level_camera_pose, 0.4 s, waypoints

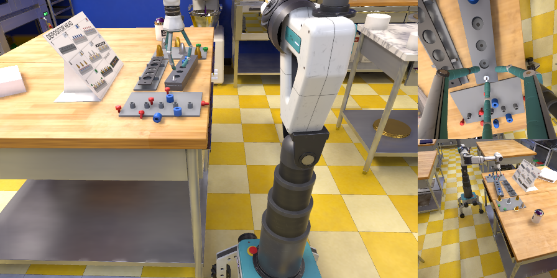R -143 442 1215, 0 100 1, 68 1 -73, 42, tips 0 -28 199, 24 14 199, -24 14 199. Base. Camera 1438, -1 56 83, 100 2 0
R464611554500600501568501427042t500500500i500500500m500500500 B500500500

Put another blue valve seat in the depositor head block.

R460616515500600500568500427043i499500500
